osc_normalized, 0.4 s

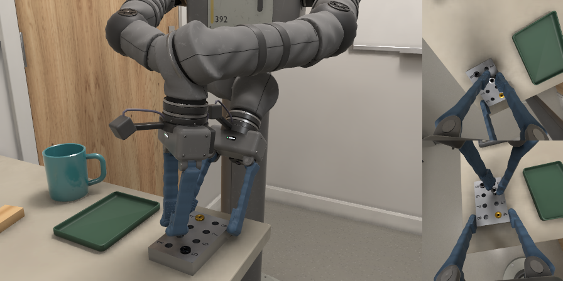R 633 95 22, 63 -13 -76, -20 -98 0, 77. L 703 61 48, 8 -9 -99, -75 -66 0, 13. Camera 1194 284 364, -90 -30 -32, -32 95 0

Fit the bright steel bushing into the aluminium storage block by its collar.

[0.000, 0.000, 0.000, 0.000, 0.000, 0.000, -0.11, -0.086, 0.133, 0.054, 0.000, 0.000, 0.000, 0.86]
